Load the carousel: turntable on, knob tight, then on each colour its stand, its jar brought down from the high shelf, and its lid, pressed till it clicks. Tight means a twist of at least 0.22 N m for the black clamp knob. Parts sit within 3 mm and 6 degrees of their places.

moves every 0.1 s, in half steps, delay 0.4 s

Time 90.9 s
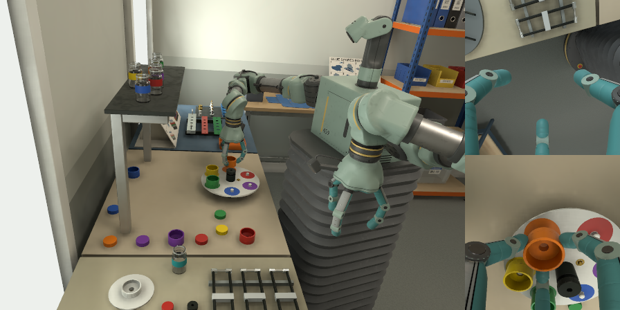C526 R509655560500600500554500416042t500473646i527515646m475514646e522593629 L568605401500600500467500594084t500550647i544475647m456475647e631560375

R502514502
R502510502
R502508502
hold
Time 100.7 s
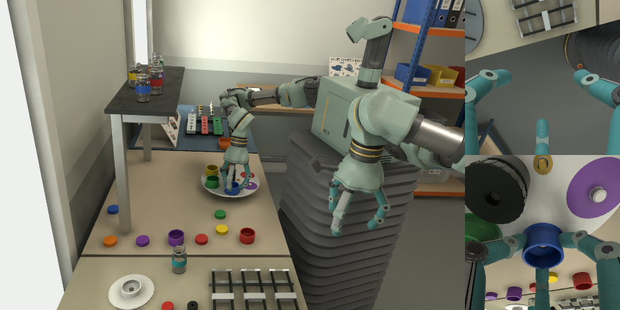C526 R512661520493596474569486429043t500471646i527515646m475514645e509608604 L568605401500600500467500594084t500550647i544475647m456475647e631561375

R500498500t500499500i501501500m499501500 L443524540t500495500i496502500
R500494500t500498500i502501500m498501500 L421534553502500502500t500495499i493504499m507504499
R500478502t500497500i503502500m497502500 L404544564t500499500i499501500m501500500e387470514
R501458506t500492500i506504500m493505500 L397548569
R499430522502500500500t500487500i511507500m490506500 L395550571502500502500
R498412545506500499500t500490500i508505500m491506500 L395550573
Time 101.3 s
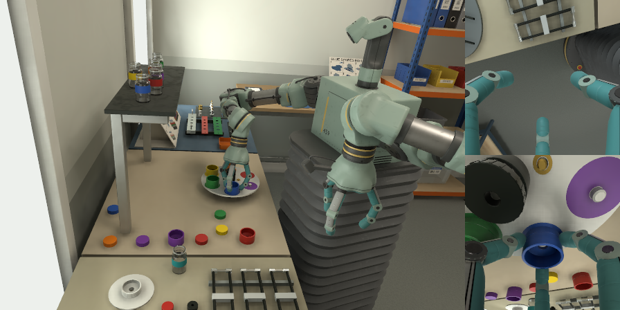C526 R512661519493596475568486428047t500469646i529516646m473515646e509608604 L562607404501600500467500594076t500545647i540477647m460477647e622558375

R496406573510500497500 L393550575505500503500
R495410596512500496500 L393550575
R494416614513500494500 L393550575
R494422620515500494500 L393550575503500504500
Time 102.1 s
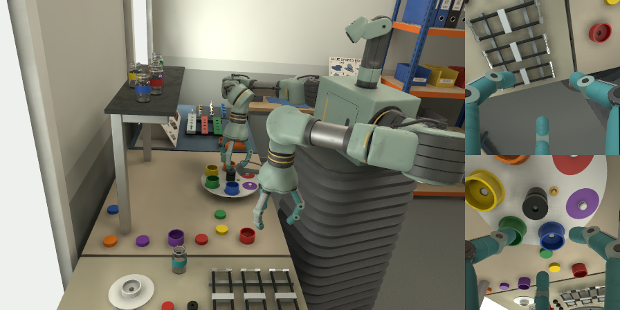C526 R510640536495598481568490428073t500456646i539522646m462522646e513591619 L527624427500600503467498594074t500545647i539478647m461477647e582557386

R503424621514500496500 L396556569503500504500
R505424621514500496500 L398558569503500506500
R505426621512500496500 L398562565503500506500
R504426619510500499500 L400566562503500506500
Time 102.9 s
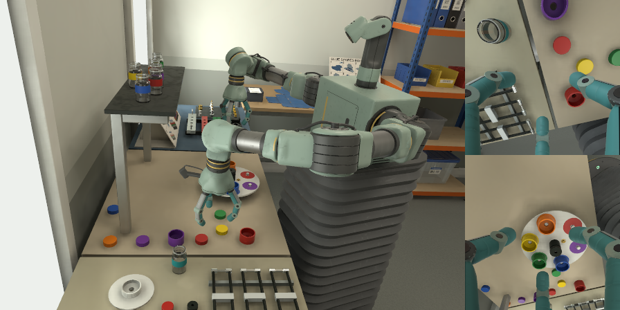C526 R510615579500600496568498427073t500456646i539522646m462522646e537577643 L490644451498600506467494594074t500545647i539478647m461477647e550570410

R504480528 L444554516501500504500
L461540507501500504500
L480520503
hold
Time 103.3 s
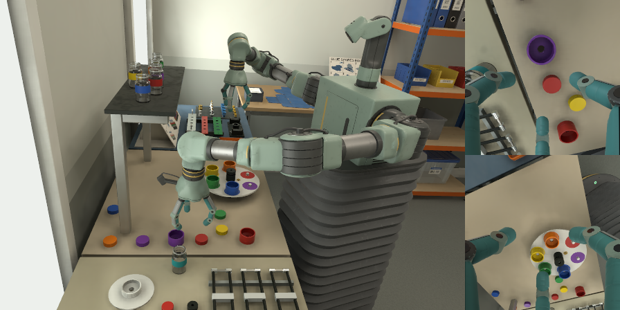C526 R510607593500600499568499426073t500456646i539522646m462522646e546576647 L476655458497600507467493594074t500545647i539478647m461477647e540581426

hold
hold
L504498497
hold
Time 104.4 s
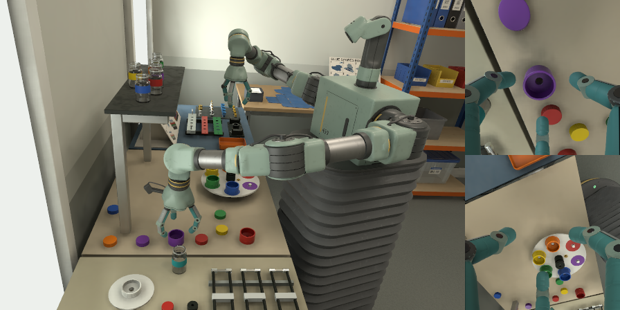C526 R510605595500600500568500426073t500456646i539522646m462522646e546576648 L469662460495600507467492594074t500545647i539478647m461477647e537586432

L504508499t500497500i498501500m502501500
L504520499t500495500i496502500m504503500
L502530500t500495500
L502534500t500495500i496502500m504503500
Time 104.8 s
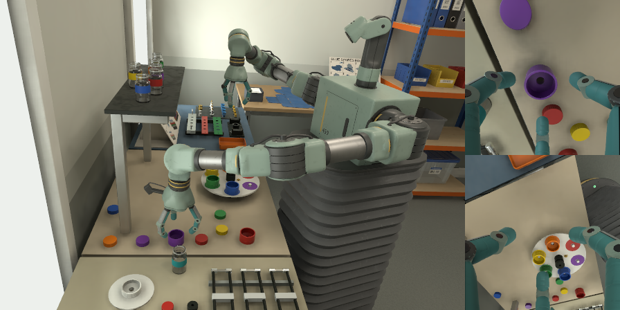C526 R510605595500600500568500426073t500456646i539522646m462522646e546576648 L470662459495600507467492594074t500545647i539478647m461477647e537586432

L502532500t500495500i496503500m505502500
L504526499t500495500i496503500m505502500
L504516497t500494500i495503500m505502500
L504510499t500494500i495502500m505503500
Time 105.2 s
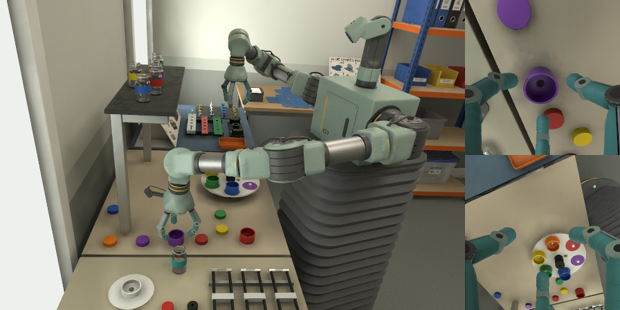C526 R510605595500600500568500426073t500456646i539522646m462522646e546576648 L469667459495600507467492594065t500540647i536479647m464480647e537589433

Lt500495500i495502500m505503500
L504500499t500495500i495502500m504503500
Lt500494500i495503500m505503500
Lt500499500i500501500m505503500
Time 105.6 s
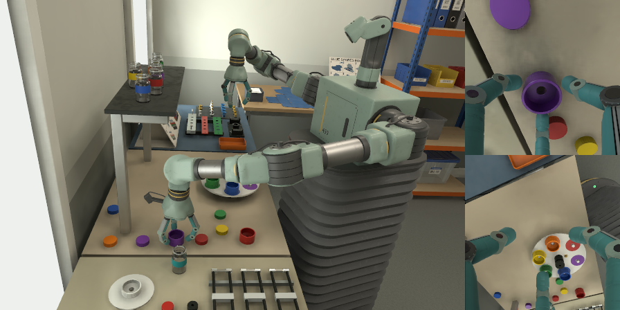C526 R510605595500600500568500426073t500456646i539522646m462522646e546576648 L469671459495600507467492594052t500533647i530483647m470482647e537592434

L504496497t500495498i494504498m506503498
L506492499t500487495i483510493m516509493
L509478507t500478491i473515487m524514487
L519460518t500477490i472516485m526515485
L538446543500498500500t500478490
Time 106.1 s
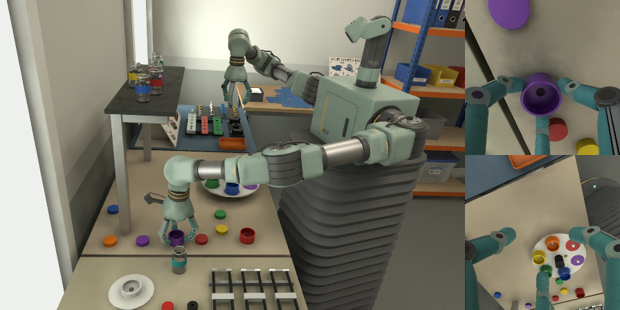C526 R510605595500600500568500426073t500456646i539522646m462522646e546576648 L469671460495600507467492594045t500530647i528483647m474485647e537592434

L558440569500496500500m525515486
L577442592502492500500i473517486
L587446601502492500500
L591450604502492500500
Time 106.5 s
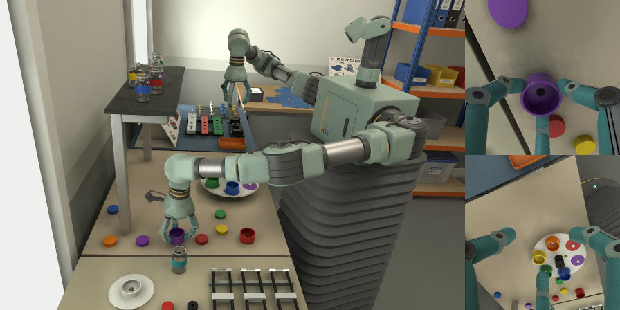C526 R510605595500600500568500426073t500456646i539522646m462522646e546576648 L471668461495600507467492594042t500528646i526484646m475486646e538588432

L593450604500492500500
L595450604500492500500
L597452604500492498500
L597456604500492498500
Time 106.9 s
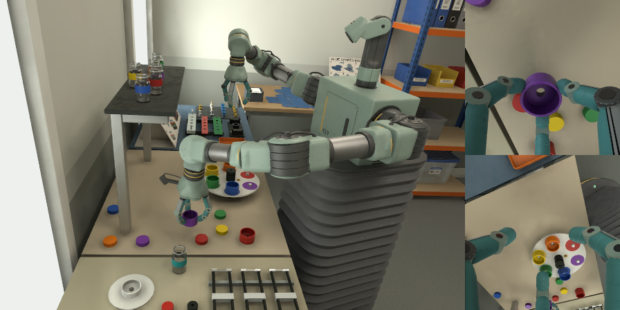C526 R510605595500600500568500426073t500456646i539522646m462522646e546576648 L482659476494600507463491593042t500528646i526484646m475486646e539581428

L599464603500492498500
L599474605500492500500
L599486605502492500500
L600500607502492500500
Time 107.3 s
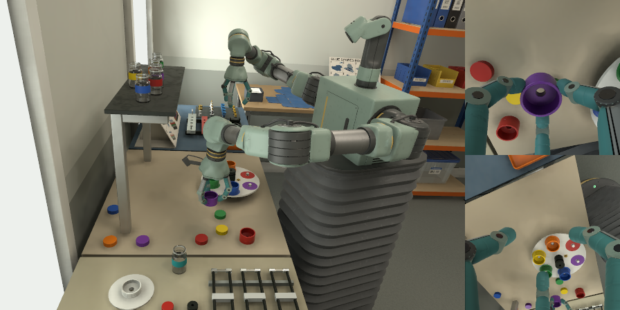C526 R510605595500600500568500426073t500456646i539522646m462522646e546576647 L497651493494600507459491591042t500528646i526484646m475486646e537575432

L597512606500492500500
L588526599500494498500
L577534586
L555532565502498500500
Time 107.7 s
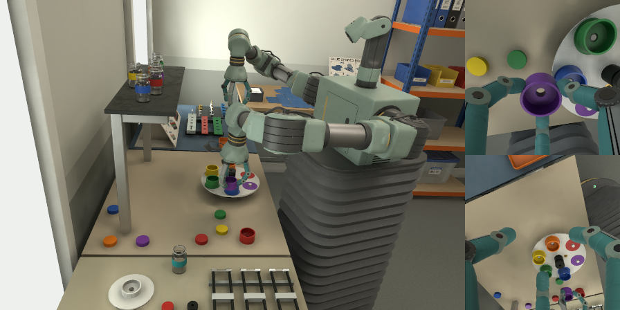C526 R510605595500600500568500426073t500456646i539522646m462522646e546576647 L512647510494600507455491589042t500528646i526484646m475486646e534573442

L540526543502498500500i474518486m526514487
L523514523
hold
hold
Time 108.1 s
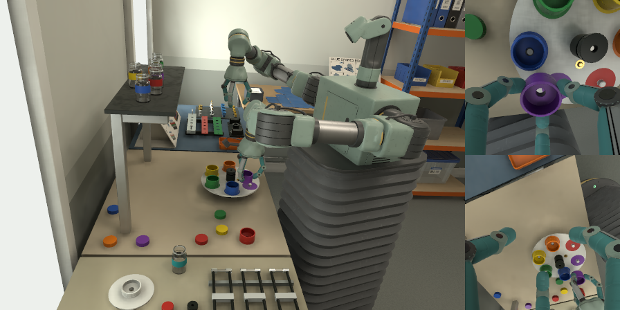C526 R510605595500600500568500426073t500456646i539522646m462522646e546576647 L526652526494600506452492587042t500528646i526484646m475486646e532577456

hold
hold
hold
L502498498
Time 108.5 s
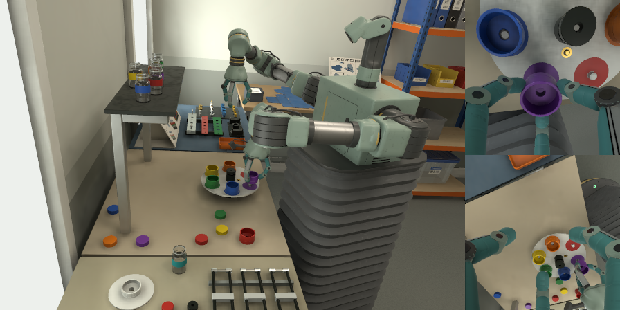C526 R510605595500600500568500426073t500456646i539522646m462522646e546576647 L530655531494600507451491587042t500528646i527484646m476485646e532579459

L500498500
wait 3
L502508500496500501500
L502518502494500501500
L502524502
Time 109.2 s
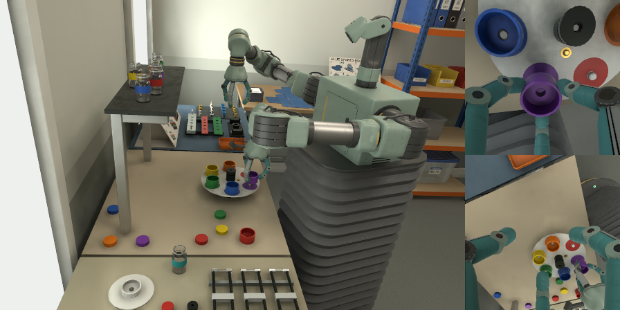C526 R510605595500600500568500426073t500456646i539522646m462522646e546576647 L529655531494600507451491587042t500528646i527484646m476485646e532579459

L502522502
L502518500
L502514500
L504512497
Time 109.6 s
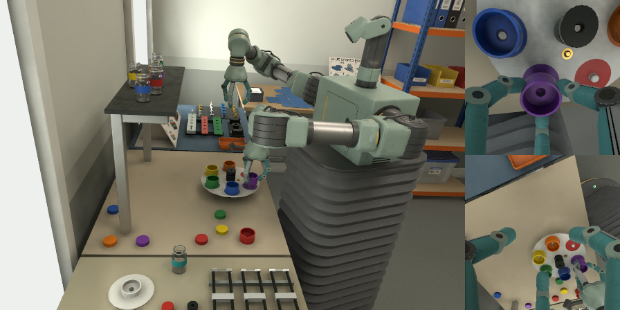C526 R510605595500600500568500426073t500456646i539522646m462522646e546576647 L529657531494600504451493587042t500528646i527484646m476485646e531580461

L504508499
hold
hold
Lt500484494i479513490m519512491
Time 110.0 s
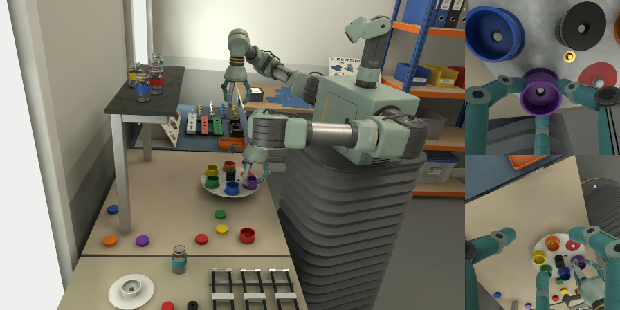C526 R510605595500600500568500426073t500456646i539522646m462522646e546576647 L529660531494600504452494587042t500528646i527484646m476485646e531582461

L502498498t500494498i492505498m507504498
L502496498t500501500i501500500m499500500
L502492498t500502500i501499500m498499500
L504478499t500503500i502499500m497498500
L504458499t500504500i503498500m497498500
L504434499t500513500i510494500m490494500
L502420498t500513500i511494500m489494500
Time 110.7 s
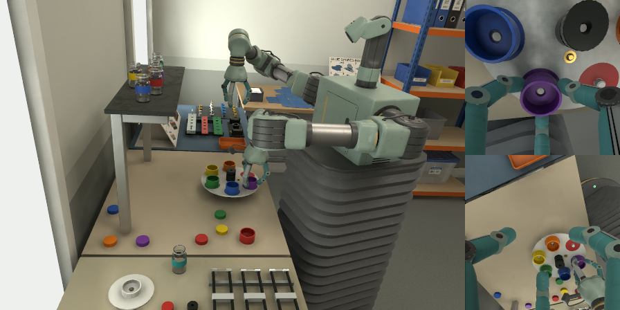C526 R510605595500600500568500426073t500456646i539522646m462522646e546576647 L529661531494600504452494587046t500530646i529483647m474484646e531582461

L504424497i507496500
L504440497m495498500
L504464499
hold
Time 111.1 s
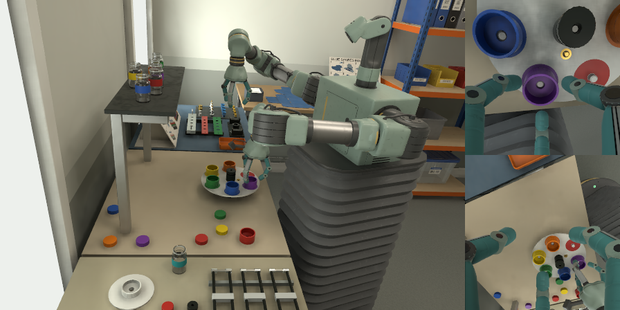C526 R510605595500600500568500426073t500456646i539522646m462522646e546576647 L529651531494600504451493587068t500542647i538478647m465479647e532577461

hold
hold
hold
B500500497
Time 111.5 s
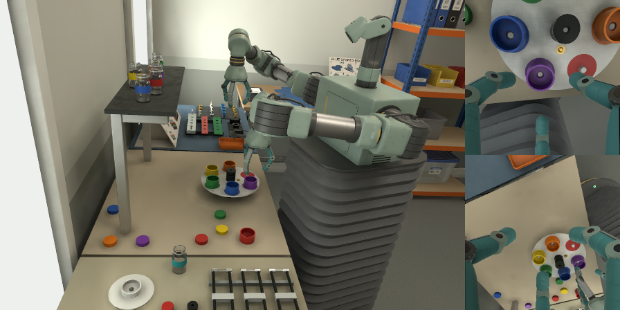C526 R510605595500600500568500426073t500456646i539522646m462522646e546576647 L529645531494600504451493587073t500545646i539478647m462478647e532571460

B500499490
B500498479
B499497467
B499496455
B499495445
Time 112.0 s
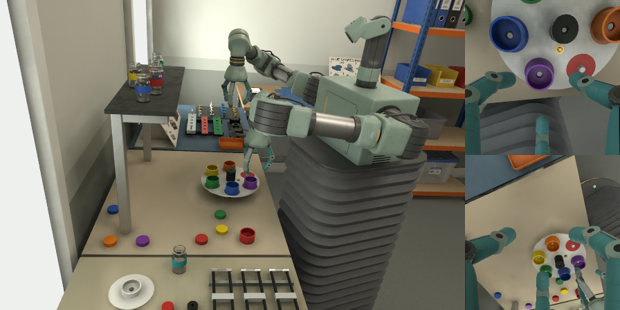C526 R511605596500600500567500426073t500456646i539522646m462522646e547576648 L529645532494600504452493588073t500545646i539478647m462478647e531571461

B498494437
B498494430
B498494425
B498493420
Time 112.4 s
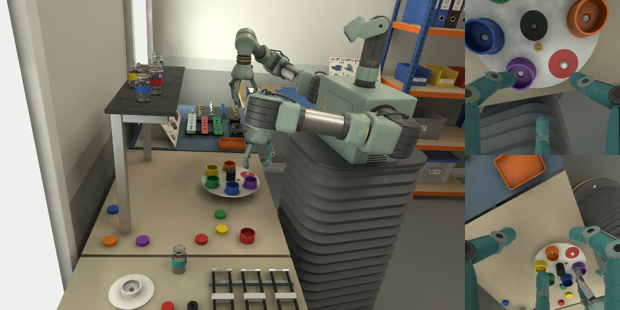C526 R521605610500600500557500418073t500456646i539522646m462522646e564576657 L532645544495600505463494593073t500545646i539478647m462478647e525571474

B498493418
B498493418
B498493420
B498493424
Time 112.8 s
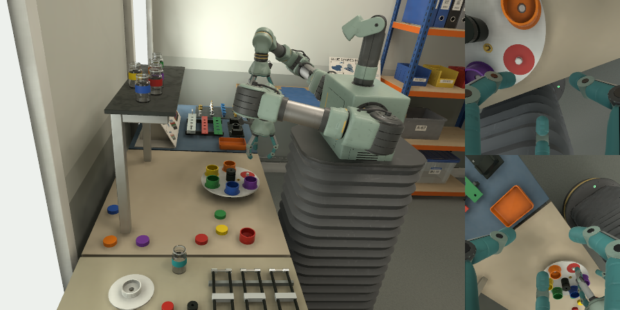C526 R543605630500600500539500408073t500456646i539522646m462522646e594576668 L539645564496600506484494599073t500545646i539478647m462478647e518571496

B498494429
B498494435
B499495443
B499496453
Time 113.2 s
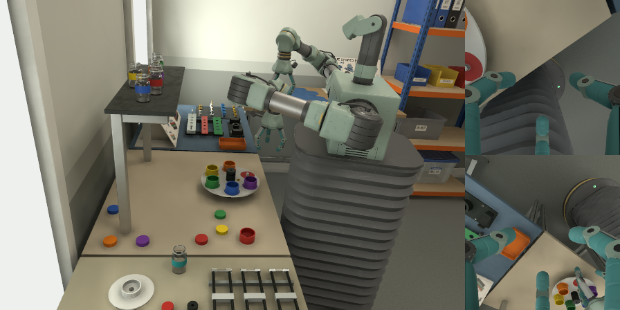C526 R571605647500600500516500401073t500456646i539522646m462522646e629576671 L552645584497600507507494600073t500545646i539478647m462478647e515571522

B499497464
B499498475
B500499487
hold
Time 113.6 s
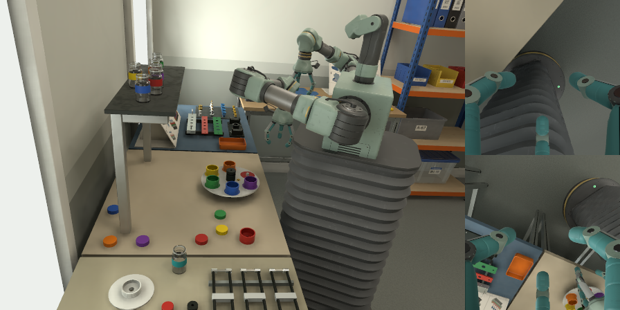C526 R593605655500600500500500400073t500456646i539522646m462522646e655576669 L564645595498600507524494597073t500545646i539478647m462478647e517571541

hold
hold
hold
hold
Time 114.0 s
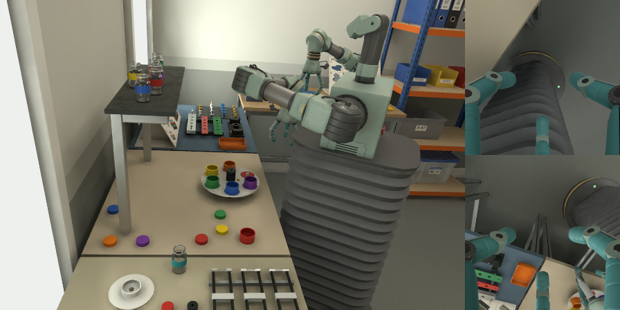C526 R599605656500600500495500400073t500456646i539522646m462522646e662576667 L567645598499600507529494596073t500545646i539478647m462478647e518571546

R502496497 L502496497
R501488496e497492500 L500488497e502492501
R500474497e497476500 L500474497e500478500
R500454497e497460500 L500456497e502460501
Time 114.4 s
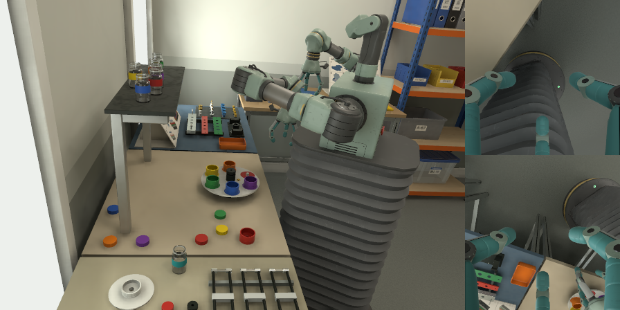C526 R599605656500600500495500400073t500456646i539522646m462522646e662576667 L567645598499600507528494596073t500545646i539478647m462478647e518571546

R500438497e496448502 L501438496e502446501
R502434497e496444502 L502434497e502442501
R502434497e497442500 L502434497e502442501
R502440497e499444502 L501440498e502446501
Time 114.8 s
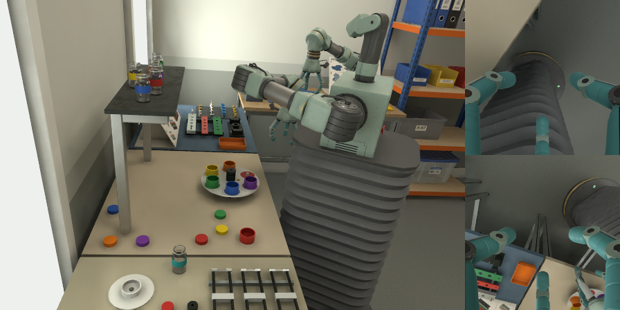C526 R599602656500600500495500400073t500456646i539522646m462522646e661573667 L567642598499600507528494596073t500545646i539478647m462478647e518568546

R501442496e500446500 L501444498e502448501
R501448496e500450500 L500450497e502452501
R501450496e499454502 L501452496e502454501
R502452497e500456500 L501454496e502456501
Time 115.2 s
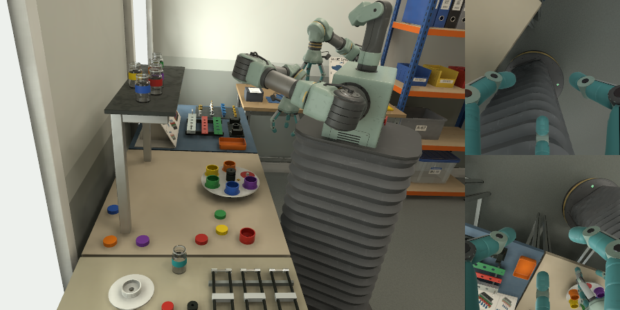C526 R599592656500600500495500400073t500456646i539522646m462522646e661564668 L567631598499600507528494596073t500545646i539478647m462478647e518558546

R502454497e500458500 L502454497e500458503
R502454497e500454500 L501454498e500458503
R502458497e503452500 L501458498e500458503
R500468497e504460498 L500468497
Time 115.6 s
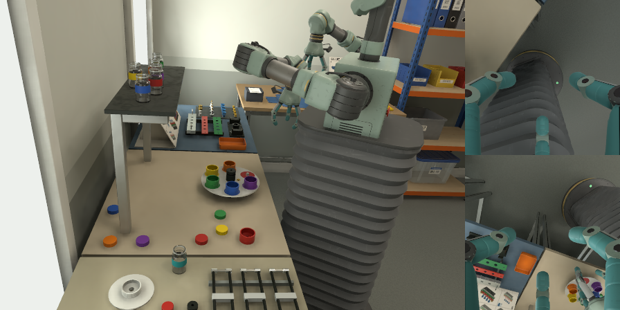C526 R599584656500600500495500400073t500456646i539522646m462522646e661556668 L567623598499600507528494596073t500545646i539478647m462478647e518550546

L501484496
hold
hold
hold
